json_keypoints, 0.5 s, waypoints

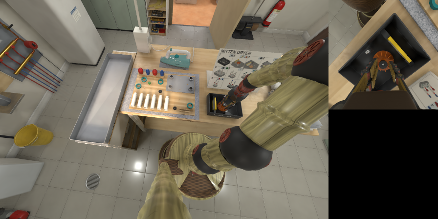R 416 -246 57, 0 0 -100, 71 71 0, 36. Base. Camera 34 192 802, 38 2 -92, 6 -100 0
{"arm": {"points": [416.4, -245.7, 176.7, 396.5, -265.6, 56.7, 436.2, -225.8, 56.7]}, "base": [0.0, 0.0, 0.000]}

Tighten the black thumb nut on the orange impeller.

{"arm": {"points": [416.3, -245.6, 176.9, 409.2, -252.8, 56.9, 423.6, -238.5, 56.9]}}
